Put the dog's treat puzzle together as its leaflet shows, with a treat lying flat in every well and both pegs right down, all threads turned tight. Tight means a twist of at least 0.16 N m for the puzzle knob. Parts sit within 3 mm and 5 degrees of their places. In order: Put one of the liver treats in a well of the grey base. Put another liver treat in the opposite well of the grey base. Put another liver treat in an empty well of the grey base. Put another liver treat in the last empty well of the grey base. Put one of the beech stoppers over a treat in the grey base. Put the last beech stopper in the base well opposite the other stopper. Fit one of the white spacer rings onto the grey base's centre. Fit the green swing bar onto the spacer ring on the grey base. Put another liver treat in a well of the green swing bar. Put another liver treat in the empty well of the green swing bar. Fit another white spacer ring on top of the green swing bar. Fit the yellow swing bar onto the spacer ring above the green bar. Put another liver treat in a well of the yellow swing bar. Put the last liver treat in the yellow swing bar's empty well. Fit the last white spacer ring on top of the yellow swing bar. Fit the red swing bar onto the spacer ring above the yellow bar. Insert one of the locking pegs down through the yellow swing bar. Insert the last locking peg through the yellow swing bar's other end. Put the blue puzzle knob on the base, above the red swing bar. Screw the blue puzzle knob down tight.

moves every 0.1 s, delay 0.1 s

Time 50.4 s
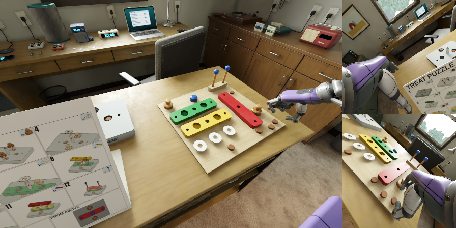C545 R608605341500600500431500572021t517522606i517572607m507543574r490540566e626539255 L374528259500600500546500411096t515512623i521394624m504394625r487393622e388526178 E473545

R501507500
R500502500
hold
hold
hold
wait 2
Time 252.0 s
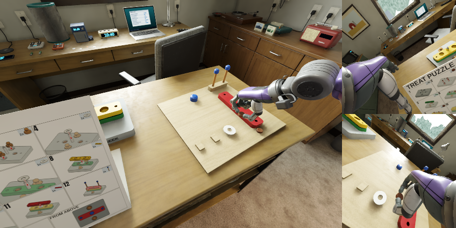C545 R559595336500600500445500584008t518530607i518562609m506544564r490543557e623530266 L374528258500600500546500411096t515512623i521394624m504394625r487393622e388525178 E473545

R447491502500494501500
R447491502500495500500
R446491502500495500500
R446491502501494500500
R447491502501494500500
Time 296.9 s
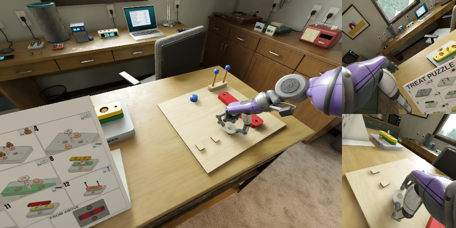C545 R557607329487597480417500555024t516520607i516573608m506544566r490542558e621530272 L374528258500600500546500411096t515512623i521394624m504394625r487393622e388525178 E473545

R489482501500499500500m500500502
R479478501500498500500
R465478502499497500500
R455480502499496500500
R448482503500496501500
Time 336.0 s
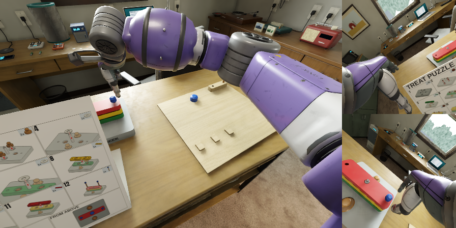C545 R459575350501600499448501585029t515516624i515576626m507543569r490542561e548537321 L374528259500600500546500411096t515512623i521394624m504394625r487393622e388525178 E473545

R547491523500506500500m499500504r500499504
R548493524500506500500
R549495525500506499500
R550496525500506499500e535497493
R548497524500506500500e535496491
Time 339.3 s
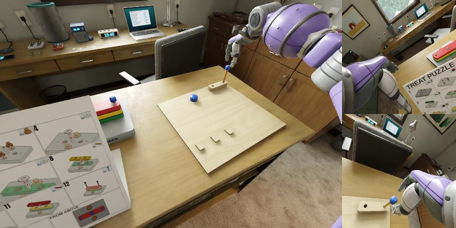C545 R571580405500600500493500600025t515519624i516574626m506543574r490540566e590538309 L374528258500600500546500411096t515512623i521394624m504394625r487393622e388525178 E473545

R500514500500500500500t500504500i500494499
R500512500t500504500i500494499
R500508500t500504500i500495500
R500504500t500504500i499497500
R500501500t500504500i500496500
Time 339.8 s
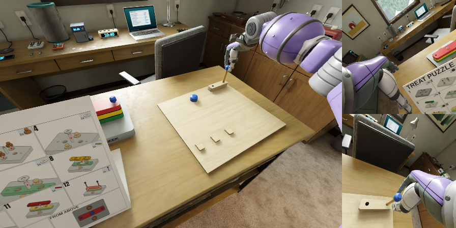C545 R571586405500600500494500600014t515525624i516566625m506543574r490540566e590540308 L374528258500600500546500411096t515512623i521394624m504394625r487393622e388525178 E473545

Rt500504500i500495500
Rt500504500
Rt500504500i500495500
Rt500503499i500496499
Rt500509498i501491497m500500498r500500498
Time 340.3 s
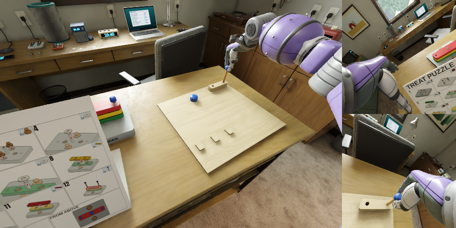C545 R571586405500600500494500600009t515529625i515562626m506543574r490540566e590540308 L374528258500600500546500411096t515512623i521394624m504394625r487393622e388525178 E473545

Rt501514496i502486495m501500497r500500497
hold
Rt501516495i502486495m500500497r500500497
Rm500500497r500500497
R500498500m500500497
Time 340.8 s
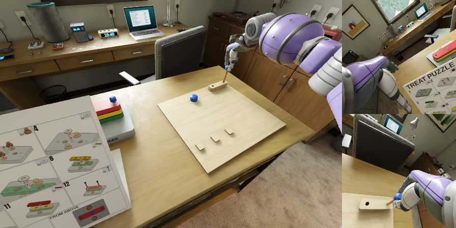C545 R571586405500600500494500600007t515530624i515561625m506543570r490541562e590540308 L374528258500600500546500411096t515512623i521394624m504394625r487393622e388525178 E473545

R500495500m500500497r500500497
R500490500
R500486499m500500497r500501497
R498482498500499500500
R493479497500497500500m500500497r500501498e501490500
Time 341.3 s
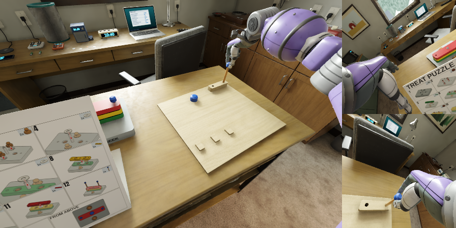C545 R571580405500600500493500600007t515530624i515561625m507544565r490541558e591539308 L374528258500600500546500411096t515512623i521394624m504394625r487393622e388525178 E473545

R482480492500495500500
R471482486500492500500
R461485481500489500500t502514496m500501499r500501499
R455486478499488500500
R451487476499487500500
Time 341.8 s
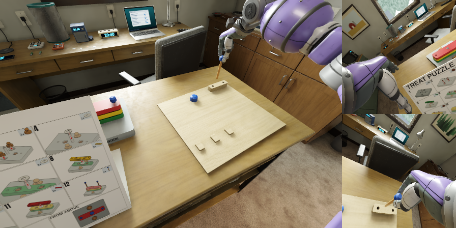C545 R551570396500600500475500597008t515530624i515561625m507544563r490543556e592536307 L374528258500600500546500411096t515512623i521394624m504394625r487393622e388525178 E473545

R450487476500487500500e497496502
R451489476499487500500e494494504
R451489476499487501500
R451489476500487501500
R451490476500487500500
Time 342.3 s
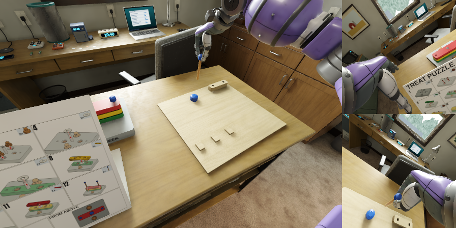C545 R525564383500600501452500588008t515530624i515561625m507545563r490543556e589534310 L374527258500600500546500411096t515512623i521394624m504394625r487393622e388525178 E473545

R451491477499488500500
R450491477499488500500
R450491476500487500500e478496510
R451491476500487501500e478494509
R451492476499487501500
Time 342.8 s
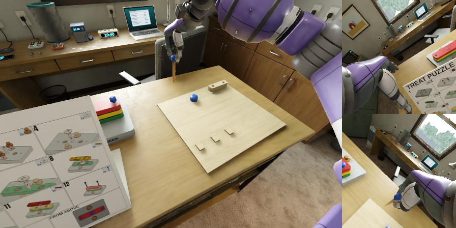C545 R498560370500600500433500574008t515530624i515561625m507545563r490543556e577533315 L374528259500600500546500411096t515512623i521394624m504394625r487393622e388525178 E473545

R452493476499487500500
R450492476500487500500
R450491476500487501500
R450492476500487501500e467493506
R451493476500488500500
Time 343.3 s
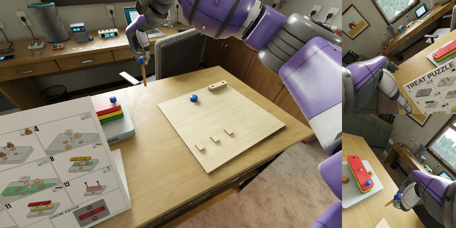C545 R473556358500600500418500558008t515530624i515561625m507545563r490543556e560530320 L374528258500600500546500411096t515512623i521394624m504394625r487393622e388525178 E473545

R451493476500488500500
R452494476500488501500
R451495476500487501500
R450495476500487500500
R451496476501488500500e456491493
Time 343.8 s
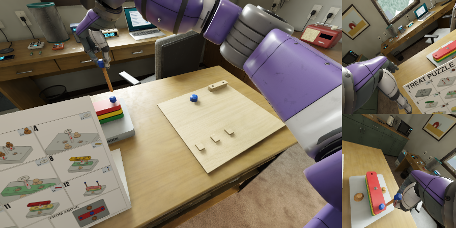C545 R443552344501600499406501535008t515530624i515561625m507545563r490543556e537528320 L374528258500600500546500411096t515512623i521394624m504394625r487393622e388525178 E473545

R451497476501488501500
R452498476500488501500
R451500476500487501500
R452504477500488500500
R456508478500489500500e457495475
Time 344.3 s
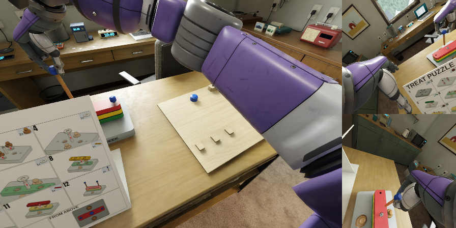C545 R420552332500600499401500515008t515530624i515561625m507545563r490543556e512525311 L374527258500600500546500411096t515512623i521394624m504394625r487393622e388525178 E473545

R465513482501490501500e467494479
R477516489501493501500e479496485 Le500500501
R489517496500496501500e490502494
R496514499500498500500e497503499
R499505500 Le500501500
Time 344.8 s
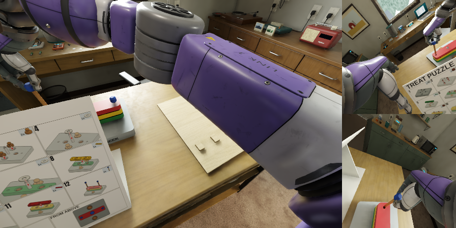C545 R408559326500600500400500502008t515530624i515561625m507545563r490543556e501524304 L374527258500600500546500411096t515512623i521394624m504394625r487393622e388526178 E473545

hold
R500499500
hold
hold
hold
hold
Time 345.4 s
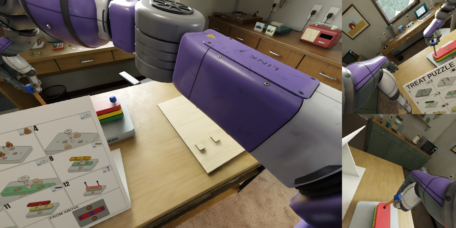C545 R408560327500600500400500502008t515530624i515561625m507545563r490543556e501524304 L374528258500600500546500411096t515512623i521394624m504394625r487393622e388525178 E473545

R501502501
R502505502
R502507502
R501507501
R500507500
R499506499
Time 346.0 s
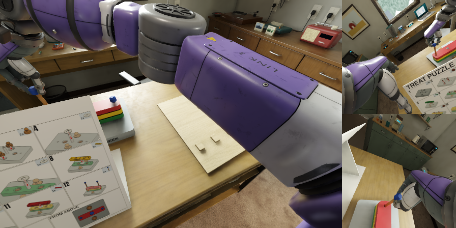C545 R409563327500600500400500502008t515530624i515561625m507545563r490543556e502526305 L374528258500600500546500411096t515512623i521394624m504394625r487393622e388525178 E473545

hold
R500501500
hold
hold
R500505500
R501509500
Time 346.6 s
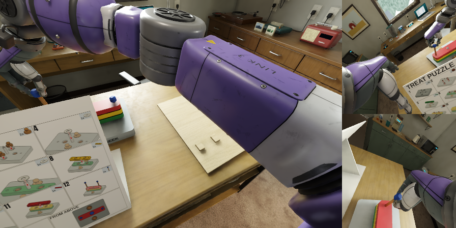C545 R409564327500600500400500502008t515530624i515561625m507545563r490543556e502527305 L374528258500600500546500411096t515512623i521394624m504394625r487393622e388525178 E473545

R501513500500500501500
R501515500
R501517500
R500519500
R500520500
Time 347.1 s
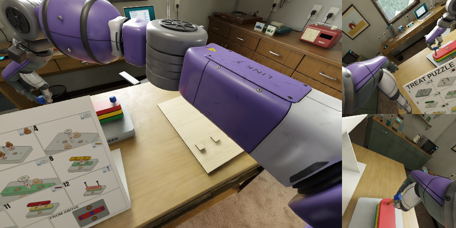C545 R409573327499600500400499502008t515530624i515561625m507545563r490543556e504532307 L374528258500600500546500411096t515512623i521394624m504394625r487393622e388525178 E473545

R500521500
R500520500
R500518500
R500514500
R500510500
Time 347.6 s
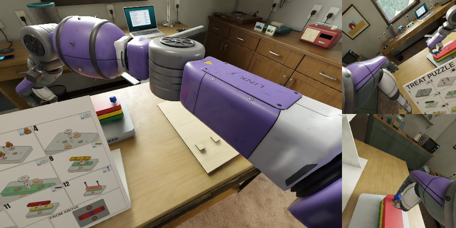C545 R409583327499600500400499502008t515530624i515561625m507545563r490543556e505538307 L374528258500600500546500411096t515512623i521394624m504394625r487393622e388525178 E473545

R500505500
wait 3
Rt500507498i501493498
R500499500t500501500i500499500
Rt500499500i500501500
R500498500t500498500i500501500
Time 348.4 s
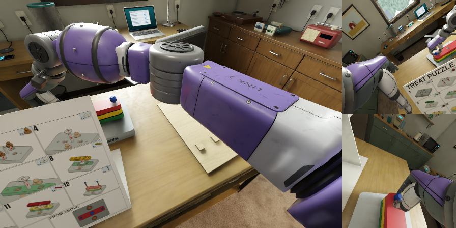C545 R409585327499600500400499502010t515528624i515563626m507545563r490543556e504538307 L374528258500600500546500411096t515512623i521394624m504394625r487393622e388525178 E473545

R500494500t500498500i500502500
R501488501t500497500i500502500
R504481502t500492500i500509500m500500503r500499504
R509477503500501500500t500487500i500514500m500499504r500498506
R519477508500502500500t500484500i500517500m500500506r500498508
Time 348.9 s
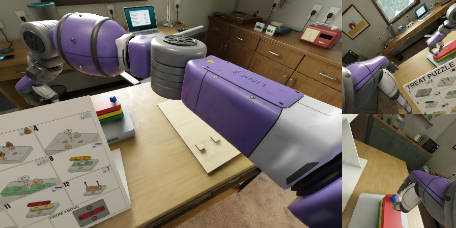C545 R412575328499600500400499503026t515518625i515575626m507544566r490541560e507534309 L374528258500600500546500411096t515512623i521394624m504394625r487393622e388525178 E473545

R530482513500503500500t500489500m500500506e530488518
R540490517500504500500m499500506r500500504e542492520
R548495520500505500500m499499505r500500502e547497520
R551499521499505499500e549500516
R552503521499505499500e550503512
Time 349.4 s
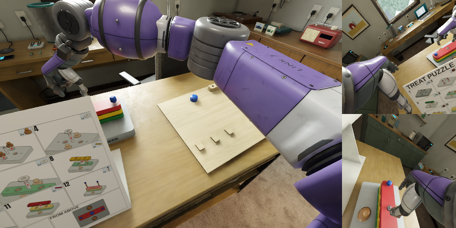C545 R433572337499600501401499511039t515509624i515584626m506543574r490540566e529531318 L374528258500600500546500411096t515512623i521394624m504394625r487393622e388525178 E473545

R551505521499505500500e548504509
R551507522500505500500e548505505
R551509521500505499500e544506502
R550509521499505499500e542505499
R549511521499505499500e539505497
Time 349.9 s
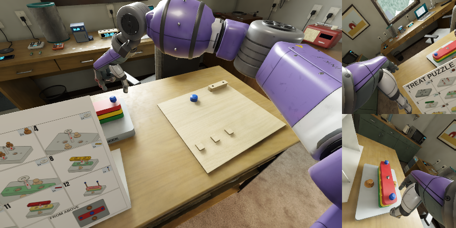C545 R461575348499600500402499521039t515509624i515584626m506543574r490540566e555534321 L374528258500600500546500411096t515512623i521394624m504394625r487393622e388526178 E473545

R549511521500505499500e540506494
R550511521500505500500e539506492
R549511521500505500500e535505491
R550513521500505499500e532506490
R549513520499505499500e531505488
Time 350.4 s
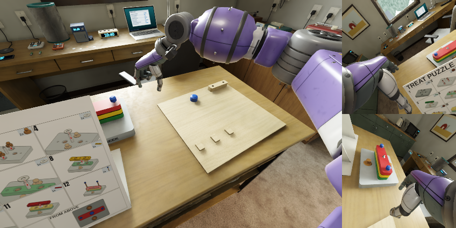C545 R491582361500600500405499531039t515509624i515584626m506543574r490540566e575537316 L374528258500600500546500411096t515512623i521394624m504394625r487393622e388526178 E473545

R550513521499505500500
R550514521500505500500
R548514520500505499500
R548515520500505499500
R547517520500505500500
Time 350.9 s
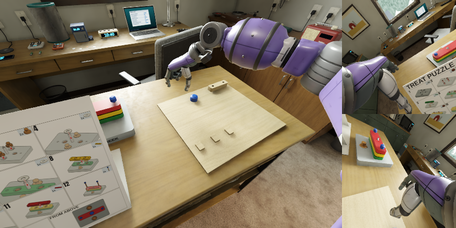C545 R515589370500600500408500539039t515509624i515584626m506543574r490540566e588540310 L374528258500600500546500411096t515512623i521394624m504394625r487393622e388525178 E473545

R543519518500505500500e512502493
R533520514500504500500
R522519510500503500500
R511518504
R503514501
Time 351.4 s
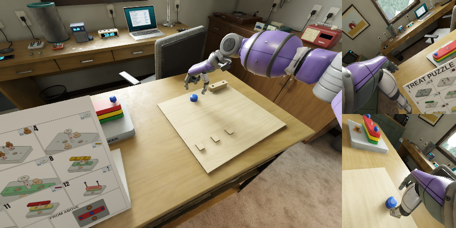C545 R530599377499600499410500544039t515509624i515584626m506543574r490540566e592543307 L374528258500600500546500411096t515512623i521394624m504394625r487393622e388525178 E473545

R500507500
hold
hold
R500500500
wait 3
R499505500t500505500i500496500
R499509499
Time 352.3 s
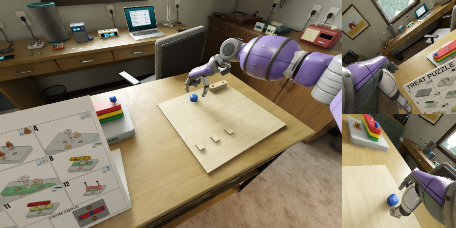C545 R530602377500600500410500544038t515510624i515583626m506543574r490540566e592544307 L374528258500600500546500411096t515512623i521394624m504394625r487393622e388525178 E473545

R499512499t500505500i500496500
R499513500t500504500i500495500
R500511500i500495500
R500508500501500500500t500503500i500494500
Rt500504500i500494500
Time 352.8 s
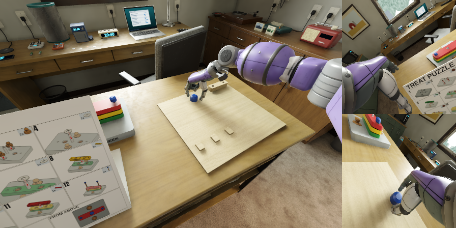C545 R530607377500600500410500544028t515516624i515576626m506543574r490540566e591546307 L374528258500600500546500411096t515512623i521394624m504394625r487393622e388525178 E473545

Rt500504500i500494500
R500500500t500504500i500494500
Rt500504500i500494500
Rt500505500i500494500
Rt500501500i500497499
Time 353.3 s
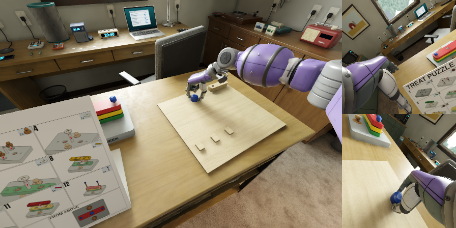C545 R530608377500600500410500544019t515521625i515569626m506543574r490540566e591546307 L374528258500600500546500411096t515512623i521394624m504394625r487393622e388525178 E473545

Rt501507499i501492498m500501499r500500499
Rt501513497i501486496m501500497r500500497
Rt501517496i502484495
Rm500500497r500500497
Rt501517496i503483495m500500497r500500497
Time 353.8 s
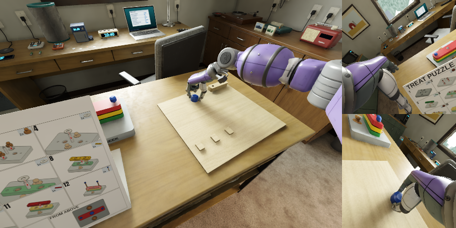C545 R530608377500600500410500544017t515523624i515567625m507543571r490540563e591546307 L374528258500600500546500411096t515512623i521394624m504394625r487393622e388525178 E473545

R500498500m500500497
R499495500i502483495m500500497r500500497
R499491500
R497488498500499499500m500500497r500501497
R489484495500496500500
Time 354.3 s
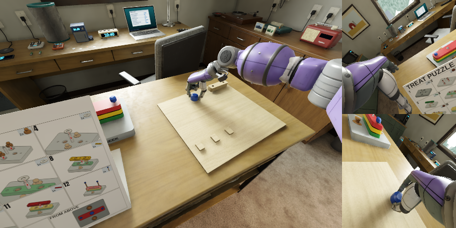C545 R530606377500600500410500544017t515523624i515567625m506543567r490540559e592545307 L374528258500600500546500411096t515512623i521394624m504394625r487393622e388525178 E473545

R479480492500494500500m500500497r500501498
R468478488500492500500
R459477484499491500500e486492509
R456479482499490500500m500501499r500502499e482491511
R454480481500490500500
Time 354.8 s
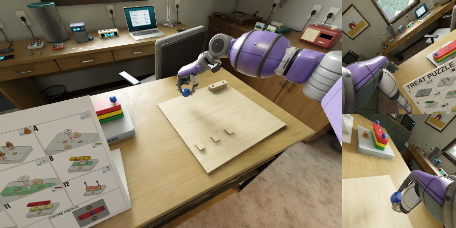C545 R512594369500600500405500530017t515523624i515567625m507544563r490542556e586542311 L374528258500600500546500411096t515512623i521394624m504394625r487393622e388525178 E473545

R452482480500489500500
R453482481500490500500
R453483481500490500500
R453483481500490500500e469493511
R452484481500489500500e466491510
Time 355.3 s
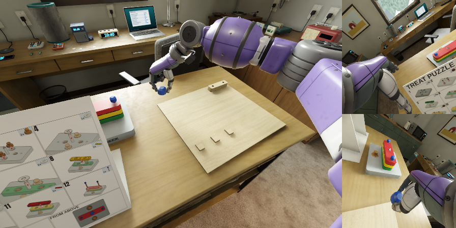C545 R488585360500600500401500513018t515523624i515567625m507544563r490544555e571539317 L374528258500600500546500411096t515512623i521394624m504394625r487393622e388526178 E473545

R452484481500489501500e463492509
R453486481500490501500
R452486480500490500500
R452487481500490500500
R451487481500490500500
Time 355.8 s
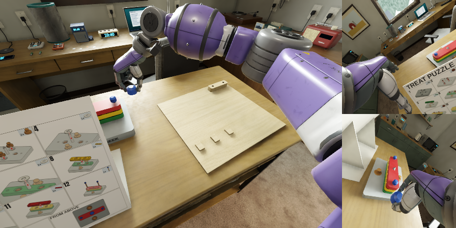C545 R459576349500600500400500491018t515523624i515567625m507544563r490544555e548536321 L374528258500600500546500411096t515512623i521394624m504394625r487393622e388526178 E473545

R451490480500490500500e453493496
R451493480500490500500e452493492
R455497482501491501500t499516496m500501500e452496491
R462503484501492501500e460500489
R471510488500493500500
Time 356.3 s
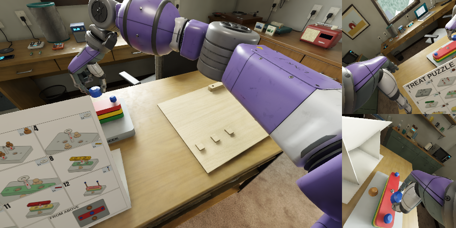C545 R437573339500600500403500475018t515523624i515567625m507545563r490544555e523534317 L374528258500600500546500411096t515512623i521394624m504394625r487393622e388525178 E473545

R482515493500495500500
R491515497
R497512499t502517496
R500507500
R501503500500499500500
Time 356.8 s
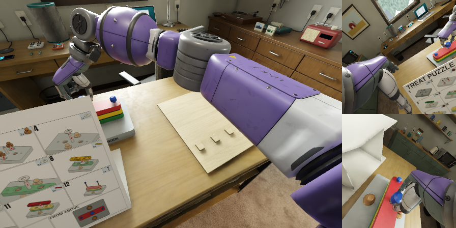C545 R429580336500600500405500469018t514523624i515567625m507545563r490544555e517537314 L374528258500600500546500411096t515512623i521394624m504394625r487393622e388525178 E473545

hold
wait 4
R500500500
R501501500
R501503500
R501505500
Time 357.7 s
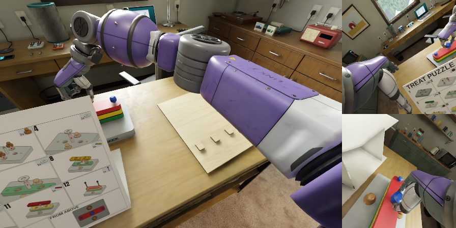C545 R430581337500600500405500468018t514523624i515567625m507545563r490544555e517538314 L374528258500600500546500411096t515512623i521394624m504394625r487393622e388525178 E473545

R500505500
R500504500
R500504499
R500504500
R500500500
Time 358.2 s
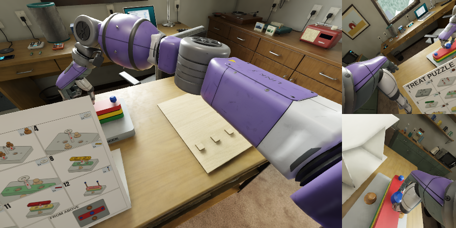C545 R430583336500600500405500468018t514523624i515567625m507545563r490544555e517539314 L374528258500600500546500411096t515512623i521394624m504394625r487393622e388526178 E473545

hold
hold
hold
hold
hold
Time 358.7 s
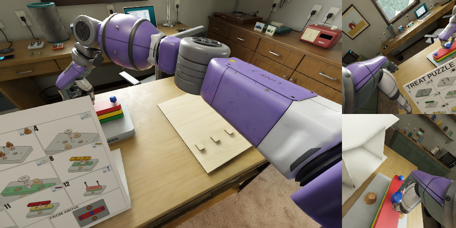C545 R430582336500600500405500468018t514523624i515567625m507545563r490544555e517539314 L374528258500600500546500411096t515512623i521394624m504394625r487393622e388525178 E473545

hold
hold
R500501500
R500502500
R500503500
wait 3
